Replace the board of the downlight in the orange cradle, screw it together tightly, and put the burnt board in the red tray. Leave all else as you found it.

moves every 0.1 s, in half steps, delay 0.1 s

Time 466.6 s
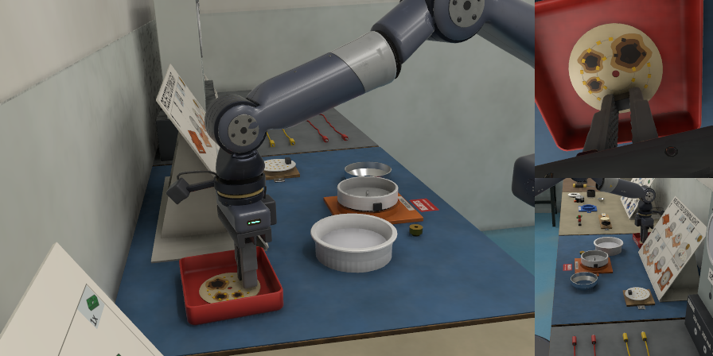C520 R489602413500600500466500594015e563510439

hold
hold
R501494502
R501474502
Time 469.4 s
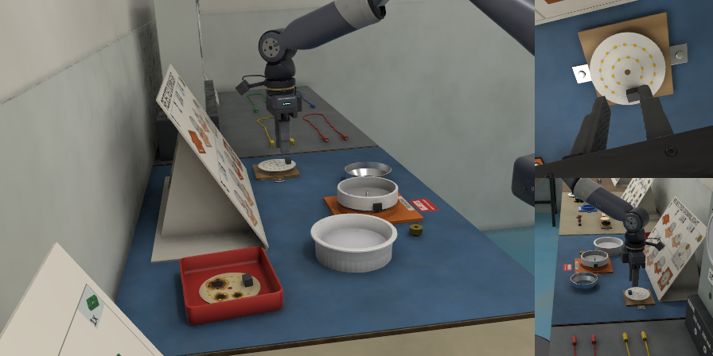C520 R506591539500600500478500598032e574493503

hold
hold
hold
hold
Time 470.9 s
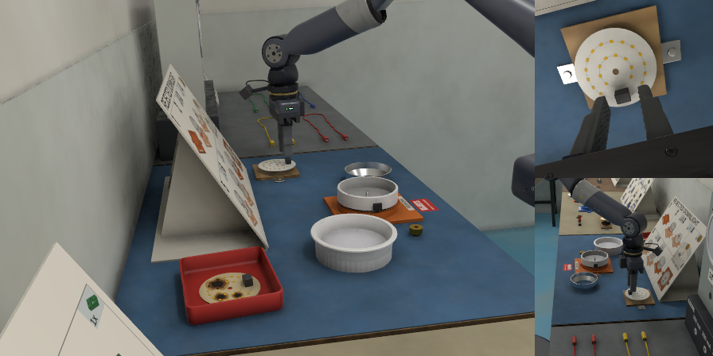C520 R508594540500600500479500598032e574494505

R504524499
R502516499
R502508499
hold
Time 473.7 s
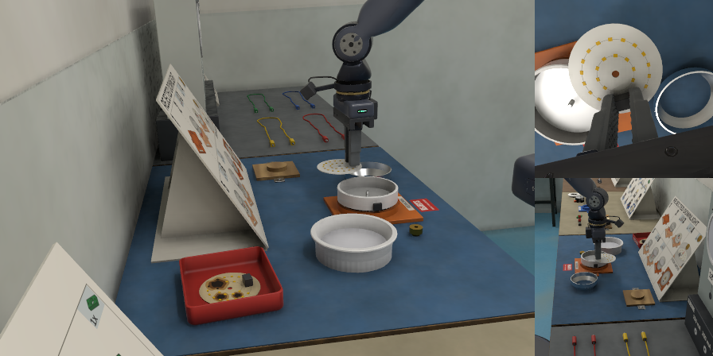C520 R541586492500600501483499599015e595462479

R538516442
R524524466500502500500
R512518486
hold
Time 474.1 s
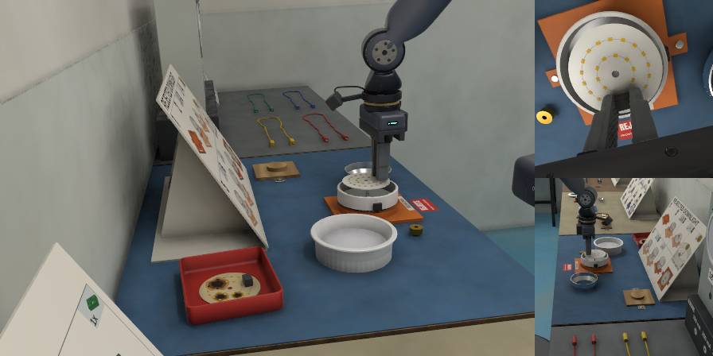C520 R550589478500600501484500599015e598460473

hold
hold
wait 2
R498500501
hold
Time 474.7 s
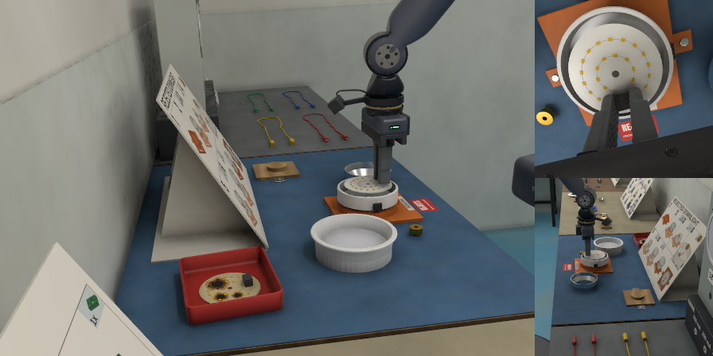C520 R551590478500600501484499599015e598460473

R501500502
hold
hold
R500510500
R499520498
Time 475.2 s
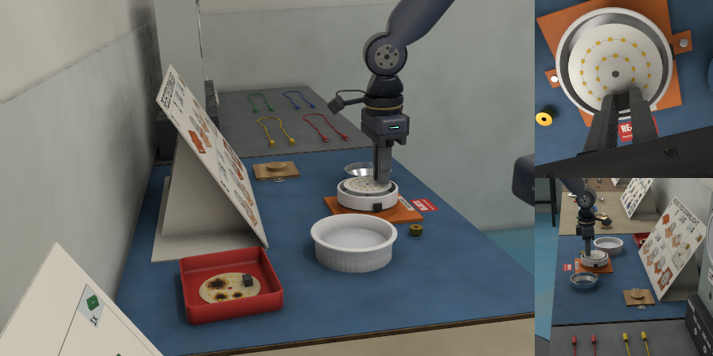C520 R551590478500600501484499599015e597460473

R499522498
R502518499
R503514500
R501512502
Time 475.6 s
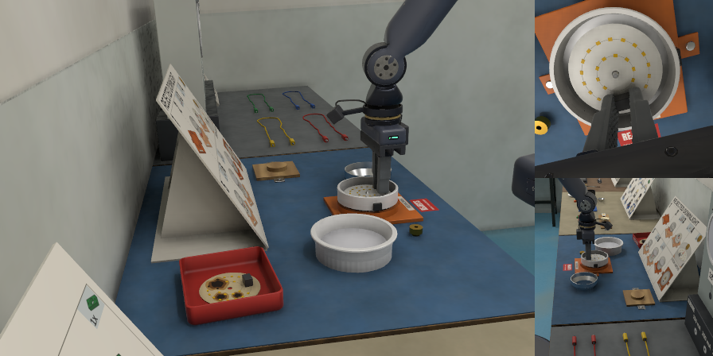C520 R550595478500600501484499599015e594463473

R501508502
hold
hold
R500500500500500500517
hold
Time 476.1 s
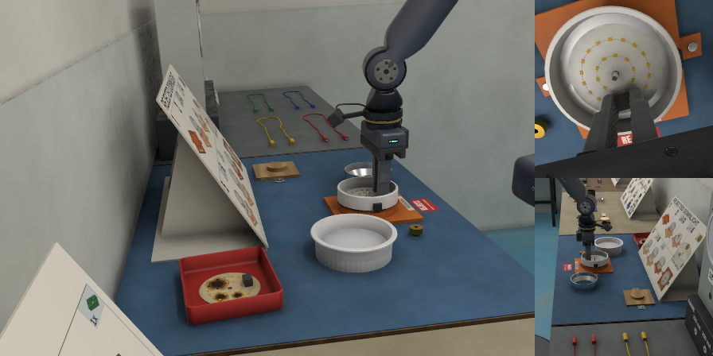C520 R551596478500600500484500599015e592463473

hold
hold
hold
hold
R503488500
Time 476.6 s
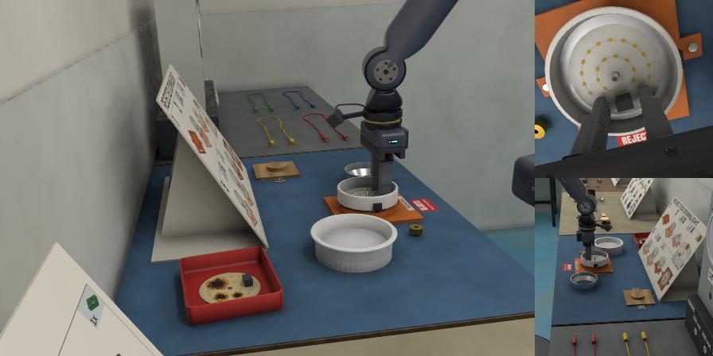C520 R550596478500600500484500599032e592464473

R503470500
R506462485500482500500
R513466459500448500500
R522478431500422500500
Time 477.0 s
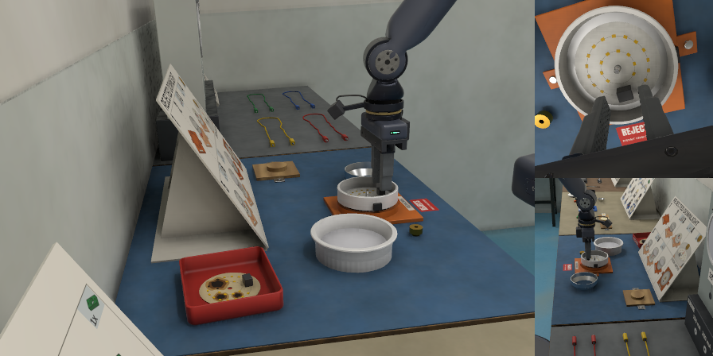C520 R551591477500600500479500598032e597461472

R529490411500412500500
R529502408499412498500
R528510414499410498500
R522522434498410501500
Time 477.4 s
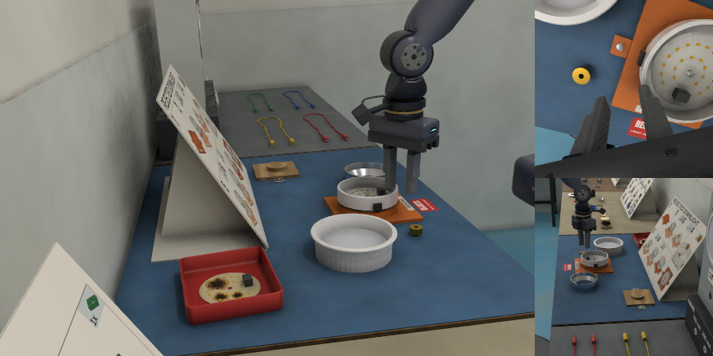C520 R556589459500600501426500567032e601458464

R514534460498410501500
R506530482499430498500
R502514493499466498500
hold
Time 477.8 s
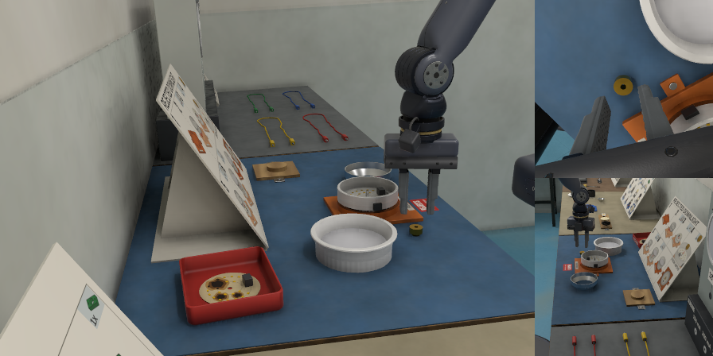C520 R560594449500600500401500511032e598460458

hold
hold
R501514502
R500530500
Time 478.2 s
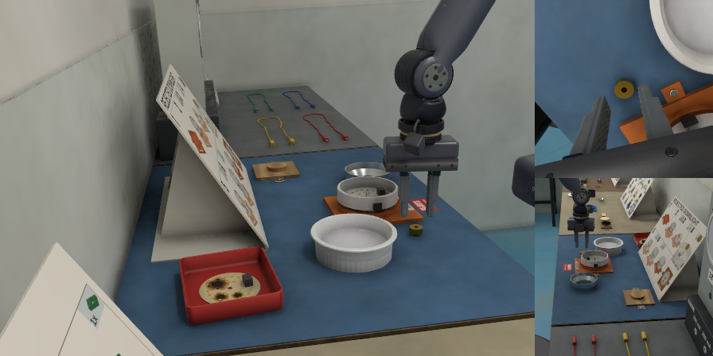C520 R560595449500600500400500507032e598461458

R500532500
R500522500
R501510502
hold
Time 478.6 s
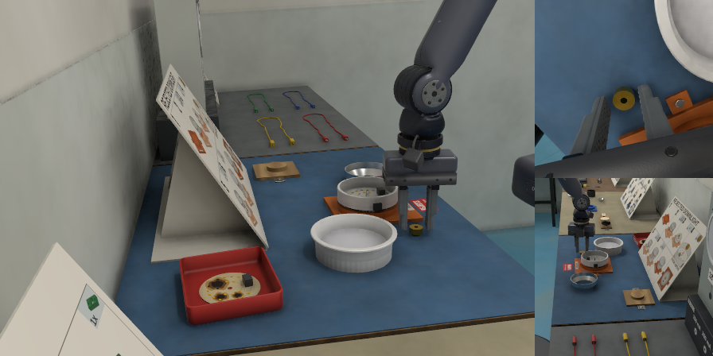C520 R560601449501600500400501508032e593464456

R501500502
hold
R501500502500500500468
hold
hold
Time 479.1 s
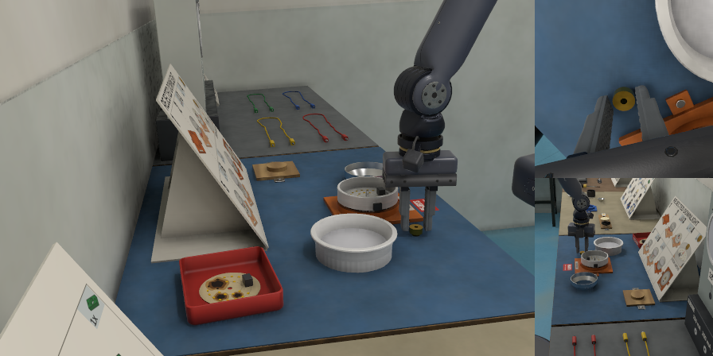C520 R560601449500600500400500508022e592464456

R500498500
hold
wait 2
R501480502500482500500
R498458504500462500500
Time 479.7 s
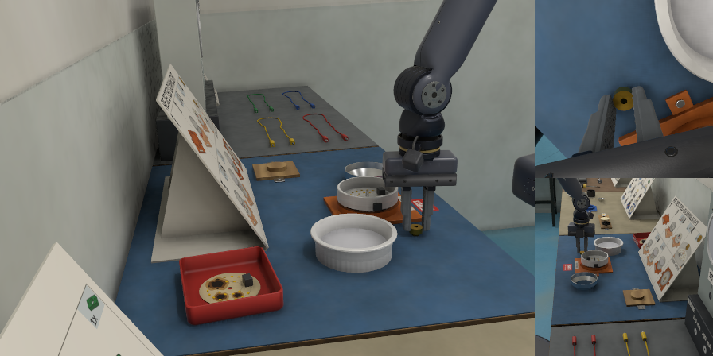C520 R560601449501600500400501506020e592464456

R491438517500440500500
R482430535500424500500
R465448566500416500500
R450472591501412502500
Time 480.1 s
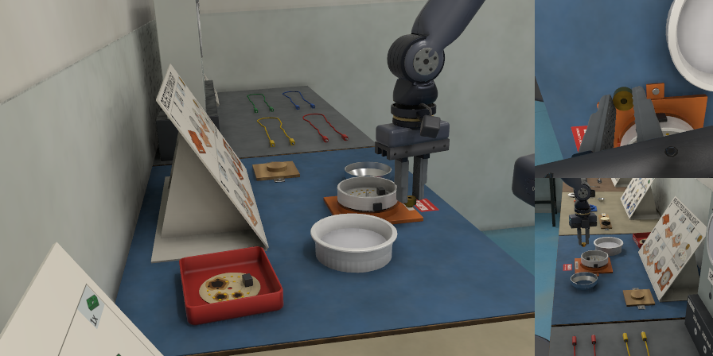C520 R557588454500600500409500459020e601458461

R448492598501412502500
R453504589501414502500
R466518563500428500500
R480526536500444500500
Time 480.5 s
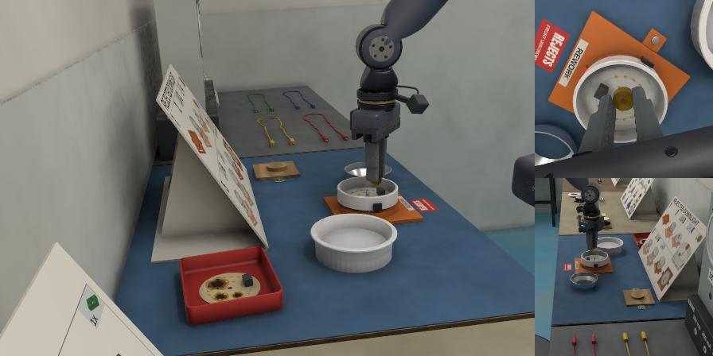C520 R546587474500600500451500413020e598460470

R491518517501466502500
hold
hold
R502500499
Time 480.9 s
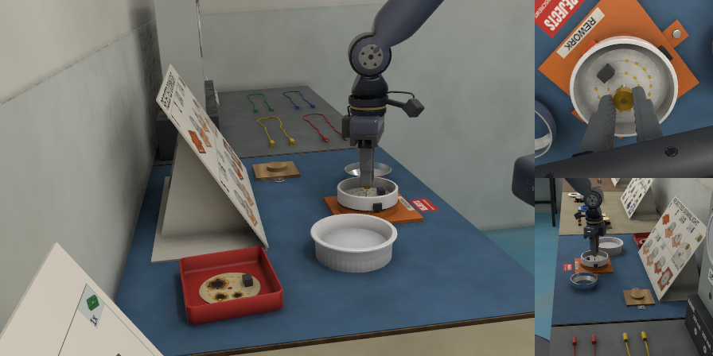C520 R544590477500600500470500405020e594462473

hold
hold
hold
R502500499
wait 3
R501506502
R501514502
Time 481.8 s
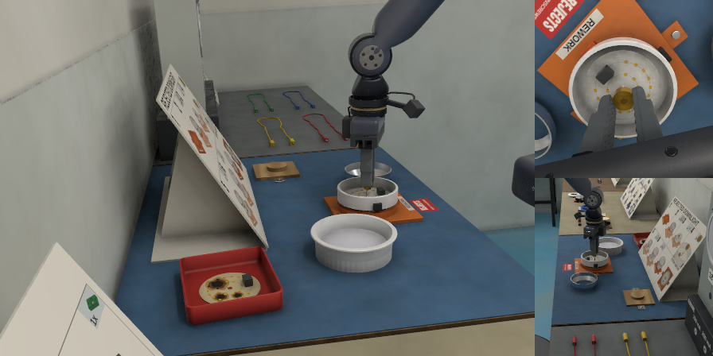C520 R544590477500600500470500405020e594462472

R501516502
R501512502
R500506500
hold
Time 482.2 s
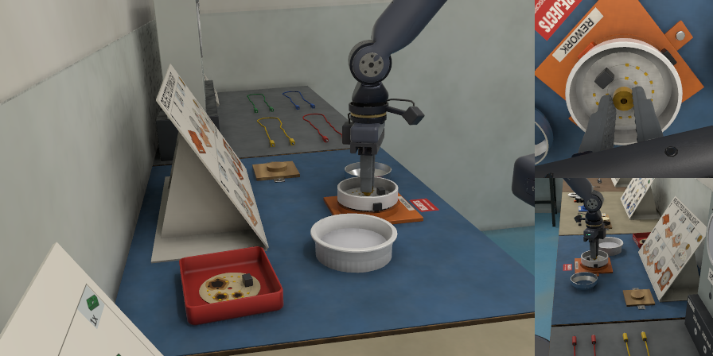C520 R544593477500600500470500405020e592464473

hold
R500502500500546500500
R500502500500594500500
R500502500500612500500
R500502500500612500500
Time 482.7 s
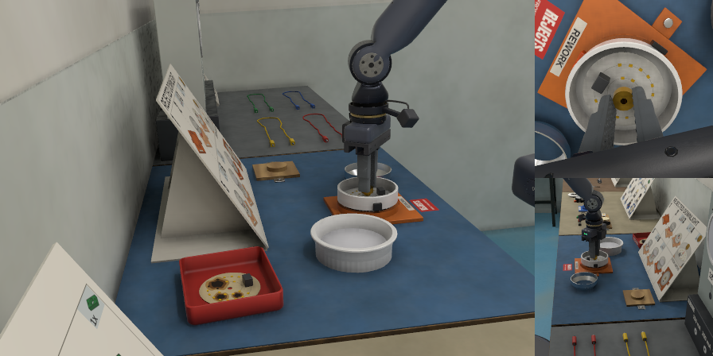C520 R544593477500600500440500420020e592464473

R500502500500612500500
R500502500500612500500
R500502500500614500500
R500502500500612500500
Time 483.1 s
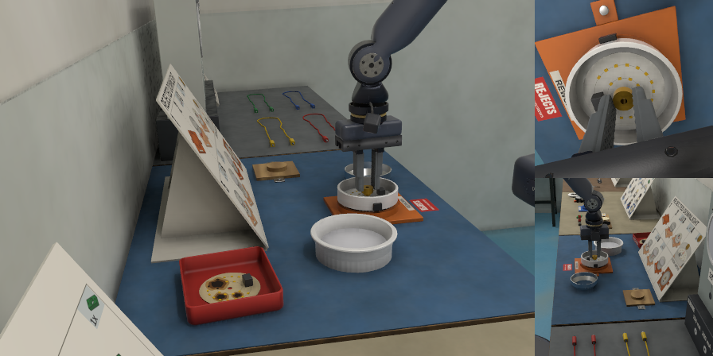C520 R544593477500600500400500491020e592464473

R500502500498612501500
R500502500498614501500
R500502500500614500500
R500502500500614500500
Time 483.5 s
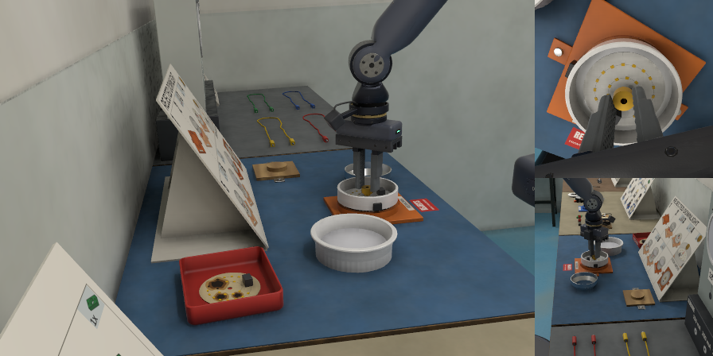C520 R544593477500600500427500568020e592464473

R500502500500612500500
R500502500500614500500
R500502500498614501500
R500502500498614501500
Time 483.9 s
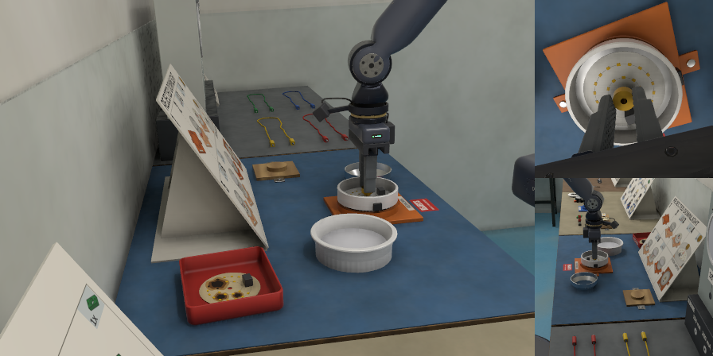C520 R544593477500600501501499600020e592464472

R500502500500612500500
R500502500500614500500
R500502500498614501500
R500502500498614501500
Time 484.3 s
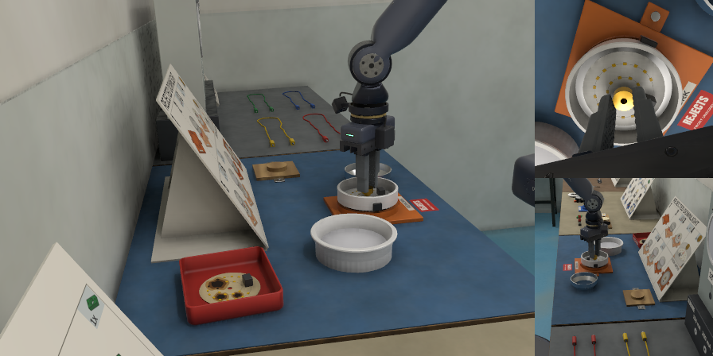C520 R544593477500600501575499566020e592464472

R500502500500612500500
R500502500500614500500
R501502502498612501500
R501502502498614501500
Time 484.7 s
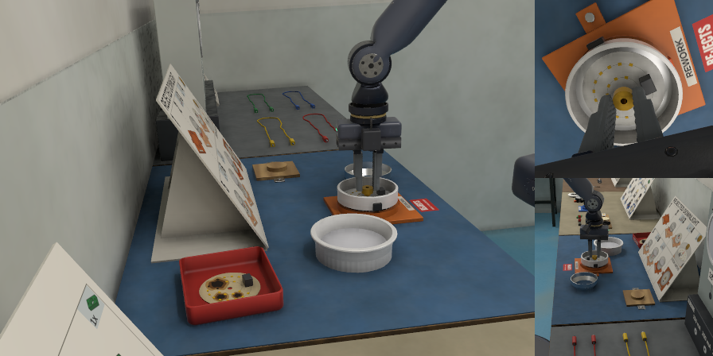C520 R544593477500600500599500488020e591464473

R501502502500612500500
R500502500500614500500
R500502500500616500500
R500502500500606500500
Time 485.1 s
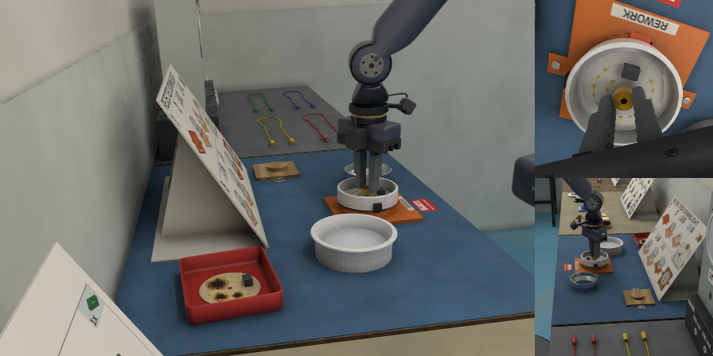C520 R544593477500600500557500418020e592464473

R500502500500566500500
hold
hold
hold
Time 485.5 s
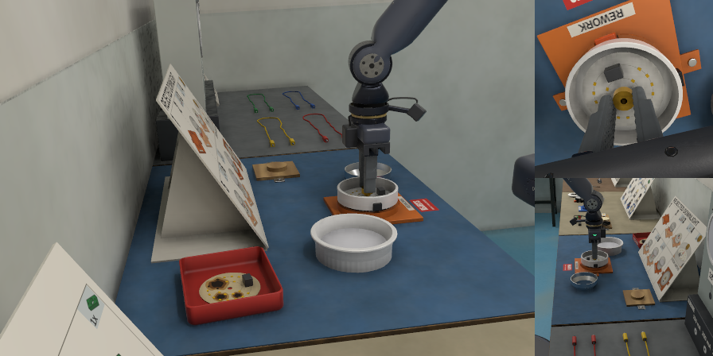C520 R544593477500600500510500401020e592464473

R501502502500500500510
R501502502500500500507
hold
hold
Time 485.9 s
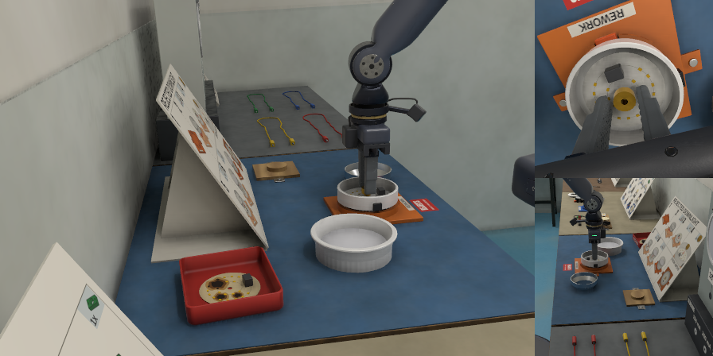C520 R544594477500600500511500401027e591464473

R502498499500476500500
R500494500500430500500
R500494500500398500500
R500496500500388500500
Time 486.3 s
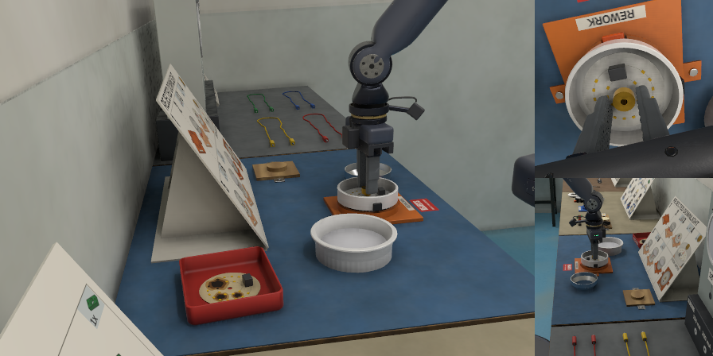C520 R544593477500600500534500406027e592464473

R502498499500388500500
R503500500500388500500
R501500502500388500500
R500500500500388500500
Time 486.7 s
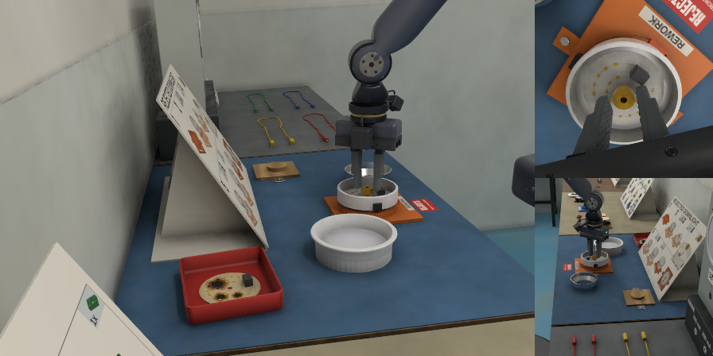C520 R544593477500600500593500463027e592464473

R500498500500386500500
R503500500500388500500
R501500502500388500500
R500500500500388500500
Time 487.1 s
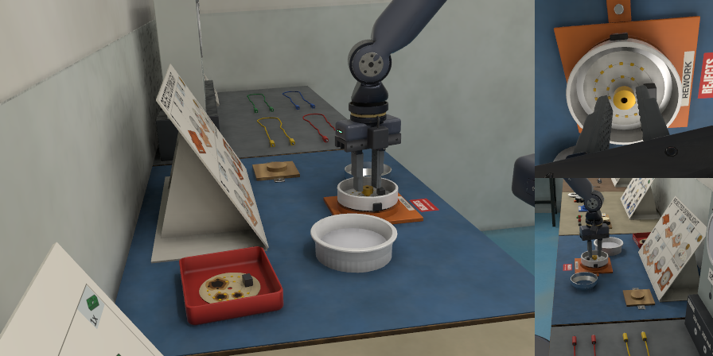C520 R544593477500600500590500545027e592464473

R500498500500388500500
R502498499500388500500
R501498502500388500500
R501500502500386500500
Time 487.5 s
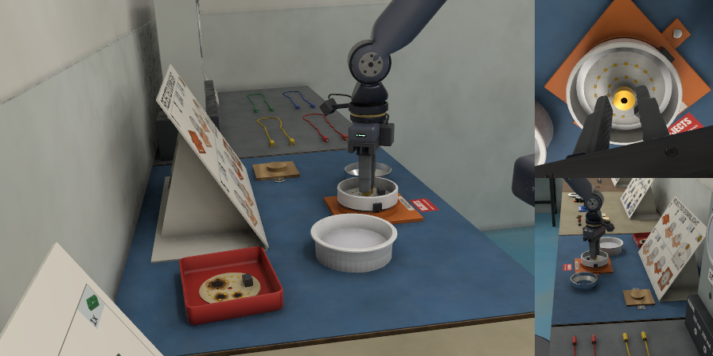C520 R544593477500600500527500596027e592464473

R500500500500388500500
R502500499501388502500
R502500499501386502500
R501498502500386500500
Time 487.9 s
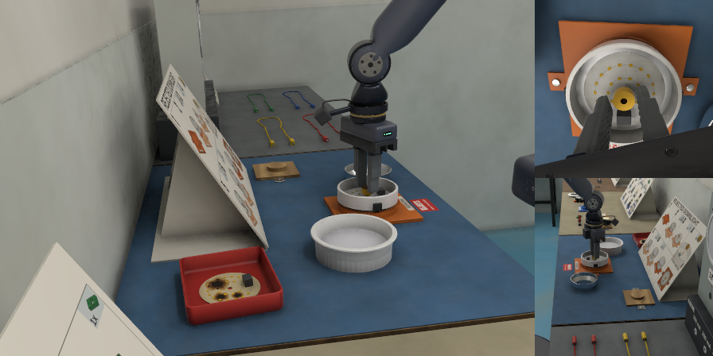C520 R544593477500600500446500584027e592464473

R501498502500388500500
R501500502500390500500
R502500499500390500500
R500500500500388500500
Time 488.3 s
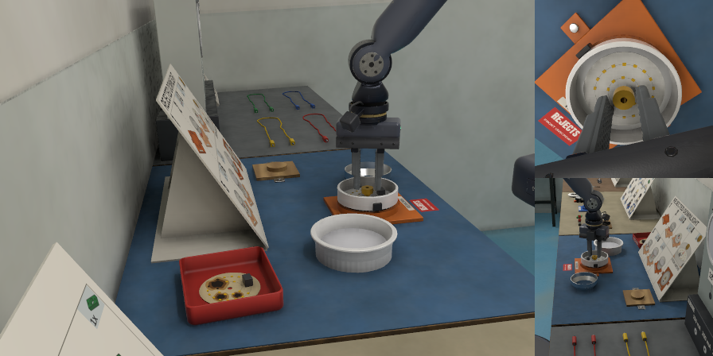C520 R544593477500600500401500515027e592464473

R500498500500386500500
R501498502500386500500
R503500500501388502500
R503502500501386502500
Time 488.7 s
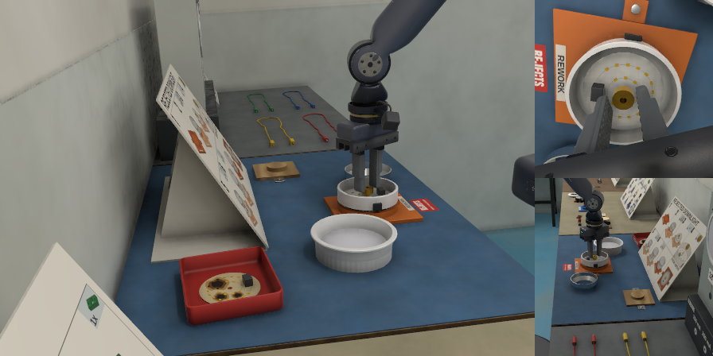C520 R544593477501600500423501436027e592464473

R500502500500412500500
R500500500500458500500
hold
hold
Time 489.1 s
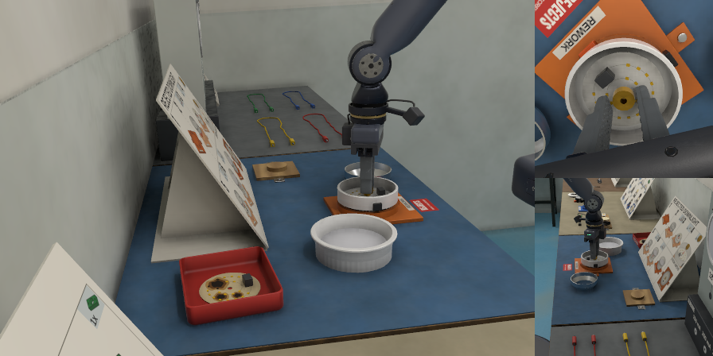C520 R544593477500600500474501403027e592464473

hold
R500500500500500500473
hold
hold
hold
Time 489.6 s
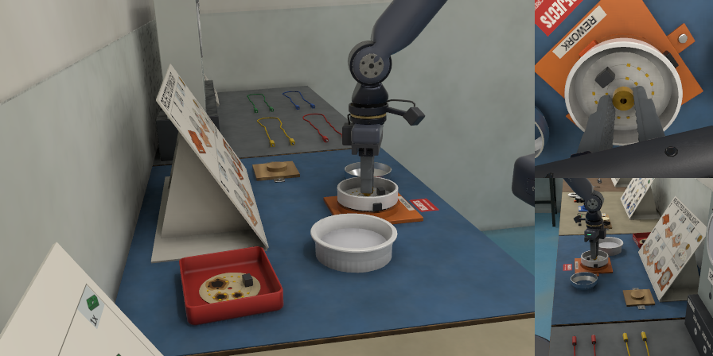C520 R544593477500600501475501403021e592464472

hold
hold
R501500502498548501500
R501500502498596501500
R503500500499612498500
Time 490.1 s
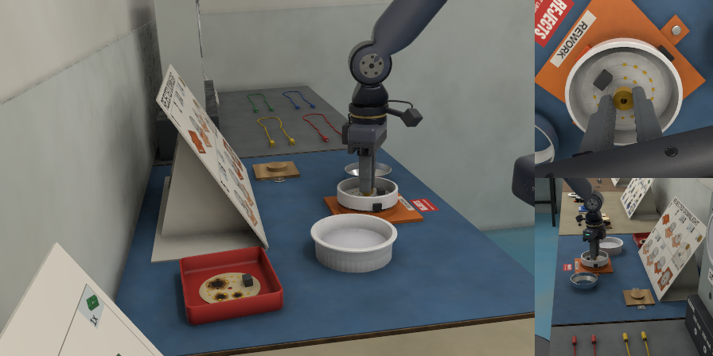C520 R544593477500600500452500412020e592464473

R502500499499610498500
R500500500500612500500
R500500500500612500500
R500500500500612500500
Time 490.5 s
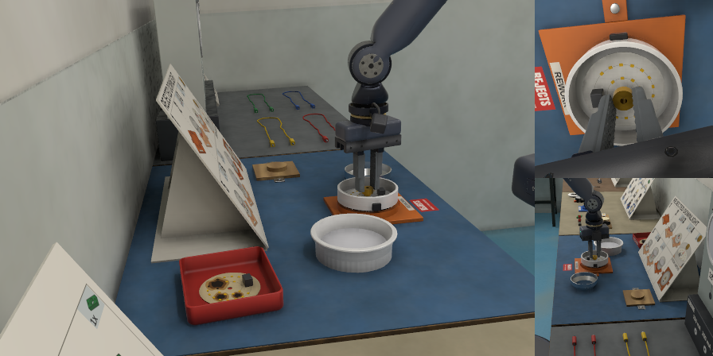C520 R544593477500600500403500477020e591464473

R501500502500614500500
R501500502500614500500
R500500500500614500500
R500500500500612500500
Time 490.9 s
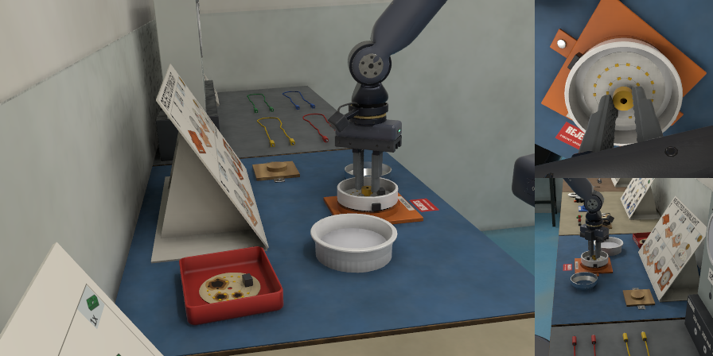C520 R544593477500600500418500557020e591464473

R500500500500614500500
R500500500498612501500
R500500500498612501500
R500500500500612500500
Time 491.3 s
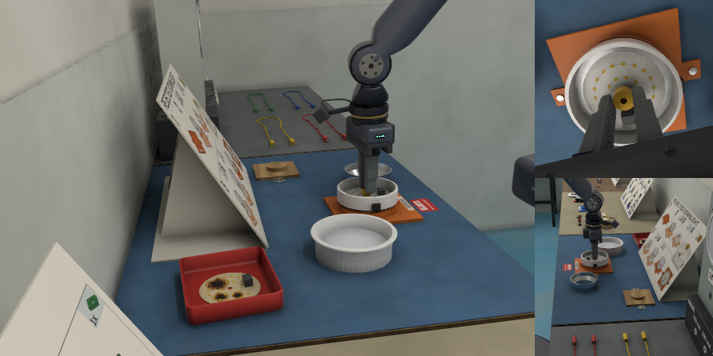C520 R544593477500600500489500599020e591464473

R501500502500614500500
R501500502500612500500
R501500502500614500500
R500500500500612500500
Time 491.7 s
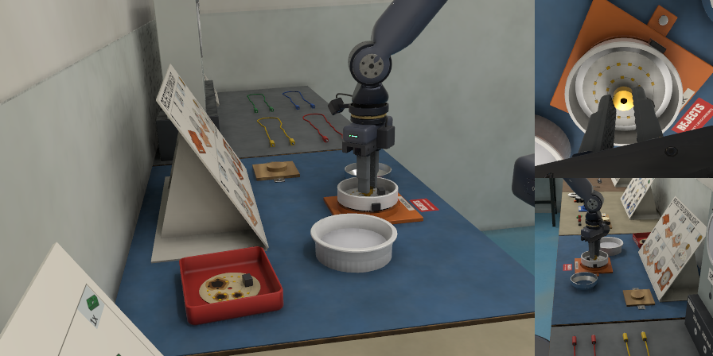C520 R544593477500600500567499574020e591464473

R500500500500614500500
R500500500500612500500
R501500502500614500500
R501500502500612500500
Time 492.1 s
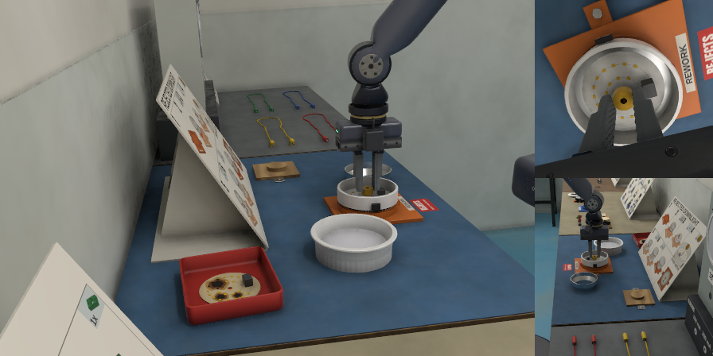C520 R544593477501600500600499499020e591464473

R501500502500612500500
R500500500500614500500
R500500500500612500500
R500500500500612500500
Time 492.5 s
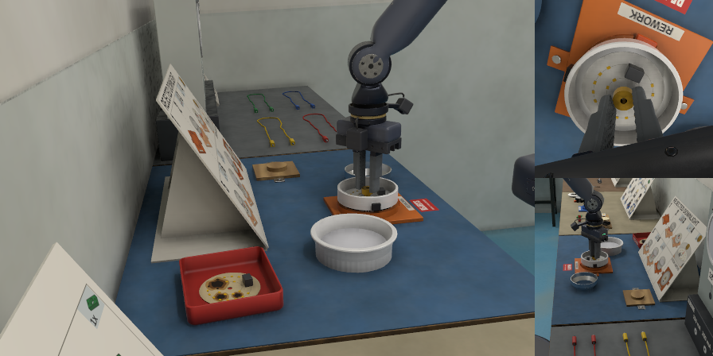C520 R544593477500600500565500424020e591464473

R501500502500606500500
R501498502500566500500
hold
hold
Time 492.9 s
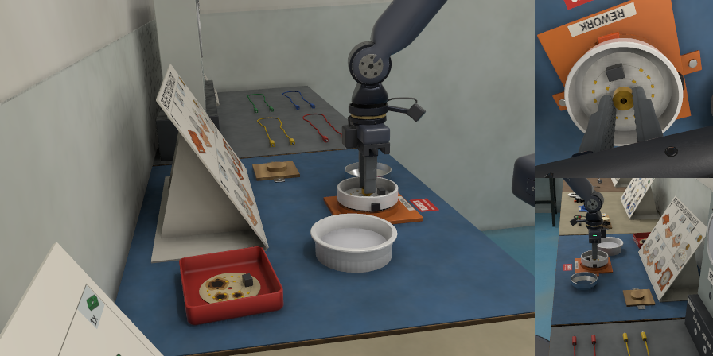C520 R544593477500600500510500401020e591464473

hold
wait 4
R500498500500500500510
R500498500500500500507
hold
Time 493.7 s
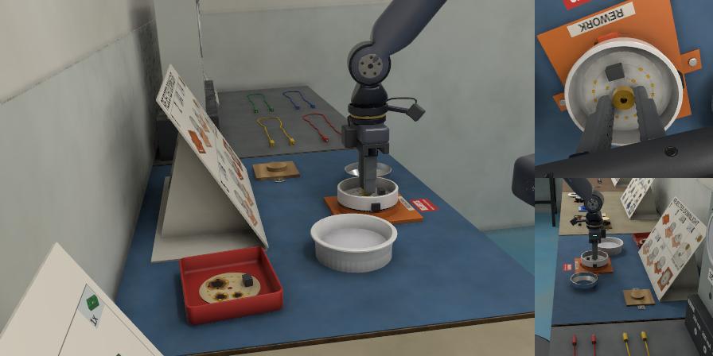C520 R544593477501600500510500401028e591464473

R503498500
R503498500500476500500
R501496502500430500500
R500496500500398500500
